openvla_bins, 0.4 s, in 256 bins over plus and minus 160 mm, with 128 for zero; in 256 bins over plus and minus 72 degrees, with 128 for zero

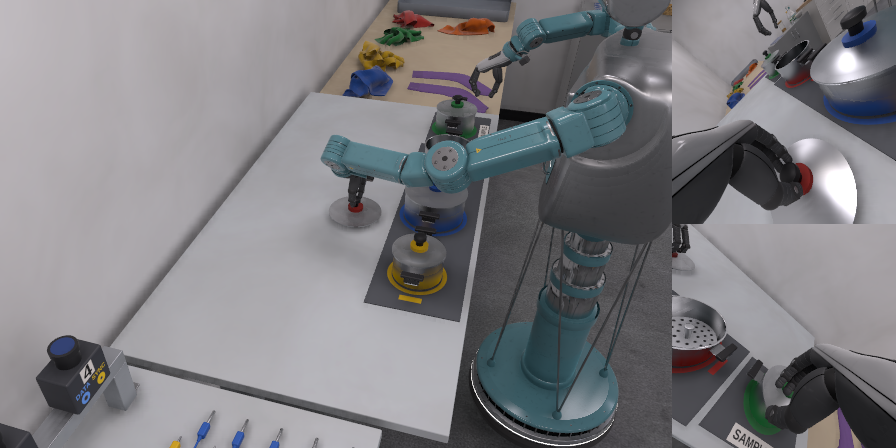R 472 -416 1844, 0 80 60, -93 -22 29, 26, tips 15 26 124, 21 67 125, 4 67 125. L 54 -71 1585, 0 80 60, -33 57 -76, 27, tips 15 -25 124, 21 -68 126, 3 -66 125. Base. Camera 1796, 0 -80 -60

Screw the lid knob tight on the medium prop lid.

128 128 128 128 128 128 69 128 128 128 128 128 128 128 128 128 128 128 128 127 76 89 103 128 131 128 128 124 128 129 123 128 128 128 128
